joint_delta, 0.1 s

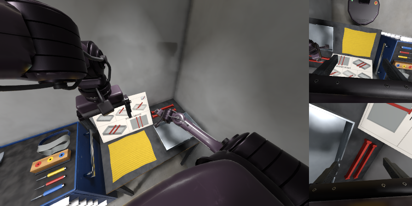R joints -4 34 -8 99 -18 -55 107, 540 -345 975, 58 -17 -80, 77 43 47, 110. L joints 161 4 -126 110 -35 57 -159, 376 -21 1349, 0 0 -100, 0 100 0, 110. Torso joints 931. Base. Camera 125 -43 1644, 61 -35 -71, -50 -87 0

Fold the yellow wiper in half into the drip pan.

R508418492494557398484500 L500500500500500500500500 B500500500
